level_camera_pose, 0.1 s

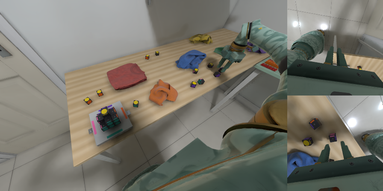R 502 378 519, 0 100 0, 7 0 -100, 36. L -387 268 -27, 0 100 -1, -43 1 90, 12. Base. Head -30 52. Camera 450, 0 79 61, 100 0 0
R625595380500600500507500400036 L403567243500600499457501590012 B500500500 E500500

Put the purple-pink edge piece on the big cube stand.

R627596381501600500504500400036
